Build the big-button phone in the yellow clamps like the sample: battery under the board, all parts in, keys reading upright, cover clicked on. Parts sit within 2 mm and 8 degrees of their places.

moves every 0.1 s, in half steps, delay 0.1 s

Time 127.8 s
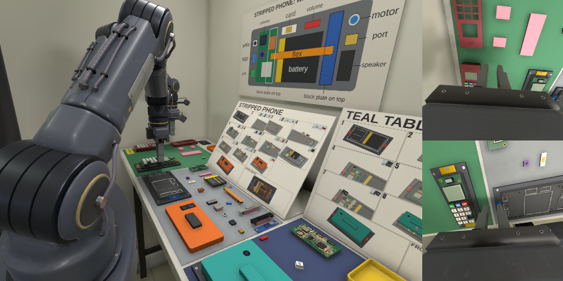C515 R455566433500600500539500408018e464468368 L451559506500600500549500413018e415461448

R588498394500520500500
R590498394500520500500
R589498392500520500500
R589500390498520500500
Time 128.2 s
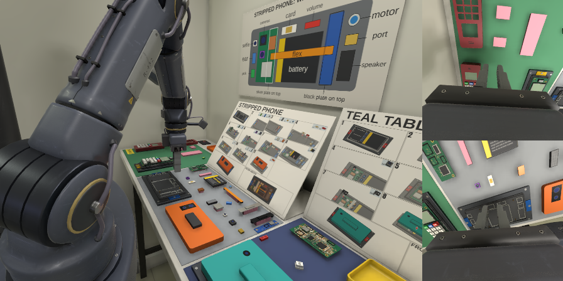C515 R474566411500600501526501403018e474458352 L451559506500600500549500413018e415461448

R587500392498520500500
R588498394498520500500
R588498394500520500500
R589498392500520500500e526492422
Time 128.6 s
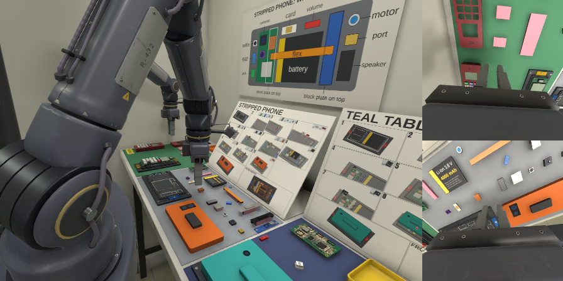C515 R492566390500600500512500401018e480453336 L451559506500600500549500413018e415461448

R589500390500520498500e524494424
R589500390498520498500e518498432
R587498392498520500500
R589498392500520500500
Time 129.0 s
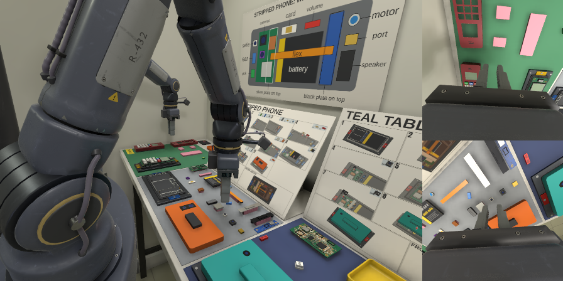C515 R513566366500600500496500400018e485452317 L451559506500600500549500413018e415461448

R591498392500520500500
R589500392500520498500
R586502397498520498500
R582510401498520500500
